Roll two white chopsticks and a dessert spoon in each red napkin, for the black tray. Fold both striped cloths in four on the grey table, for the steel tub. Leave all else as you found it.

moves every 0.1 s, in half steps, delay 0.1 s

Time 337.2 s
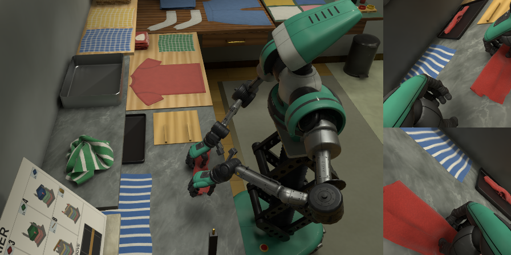C542 R510804516505600500401505486014t516536621i520563624m504567624r487565622l473567610e568764599 L512780462500600500594500466033t514477625i521429625m504429625r487429622l472427609e604716402

Rt500505499m500497499r500497500l500497500
Ri500497500m500497500l500497500
Rr500498500
Rt500504499i500497499m500498500r500498500l500497500
Rt500505499i500496499m500497500r500497500
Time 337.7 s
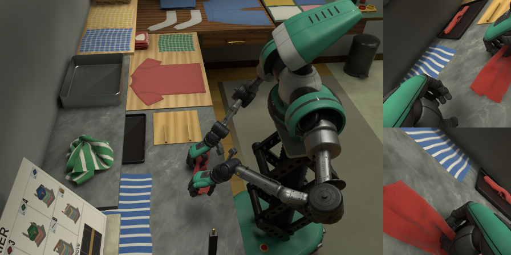C542 R510804516505600500401505486007t516540621i520560624m504563624r487562622l473564610e568764599 L512780462500600500594500466033t514477625i521429625m504429625r487429622l472427609e604716402

Rl500497500
hold
Rt501505499i500496499m500498500r500498500l500497499
Rt501505499i500496499
Ri500496499r500498500
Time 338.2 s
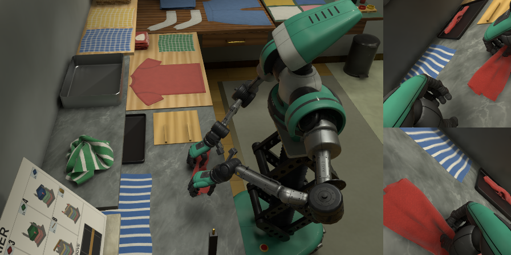C542 R510803516505600500401505486002t516542621i521558624m504560624r487559622l472561609e568764599 L512780462500600500594500466033t514477625i521429625m504429625r487429622l472427609e604716402

Rt501505498i500496499m500499500l500498500
Rt501506498i500495499m500498500r500498500
Rl500498500
hold
Ri500495499m500499500r500499500l501497500
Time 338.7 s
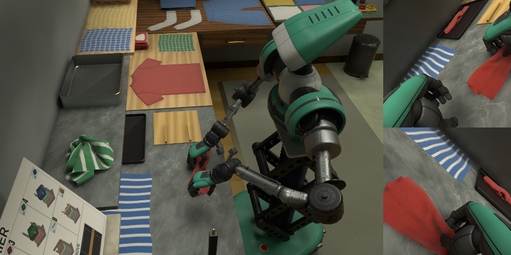C542 R510803516505600500401505486000t516542621i521557624m504558624r487556622l472560609e568764599 L512780462500600500594500466033t514477625i521429625m504429625r487429622l472427609e604716402

Rt501507498
Ri500494498r500499500
Rm500499500
Rr500498500
hold
